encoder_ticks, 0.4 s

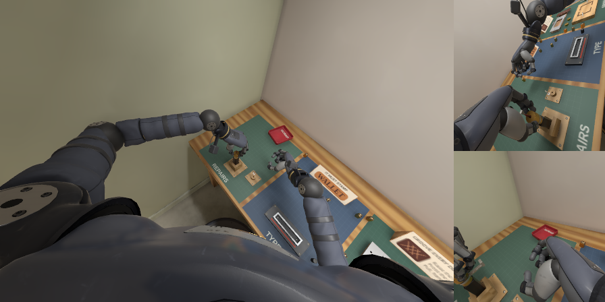R joints -13 16 -12 114 24 -41 47, 460 -113 119, 23 69 -68, 95 -31 0, 11, tips 17 28 107, 18 66 108, 6 43 74, -10 40 66, -22 39 60. L joints 53 37 -77 102 72 -51 -21, 450 40 144, -1 0 -100, -19 98 0, 16, tips 16 -29 124, 24 -60 125, 6 -61 126, -10 -40 60, -21 -40 55. Torso joints 858. Base. Head 12 60. Camera 116 14 733, 49 10 -86, 21 -98 0
1895,2226,1917,3343,2320,1582,2579,11,17,28,107,18,66,108,6,43,74,-10,40,66,-22,39,60,2646,2474,1168,3211,2869,1472,1804,16,16,-29,124,24,-60,125,6,-61,126,-10,-40,60,-21,-40,55,858,0,0,2048,2183,2727

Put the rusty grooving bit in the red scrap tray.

1894,2226,1917,3342,2320,1584,2578,11,17,28,107,17,65,108,6,43,75,-10,40,65,-21,39,60,2495,2442,1260,3349,2353,1306,2482,2,17,-45,119,23,-51,123,6,-52,123,-10,-41,58,-21,-41,52,859,0,0,2048,2183,2727
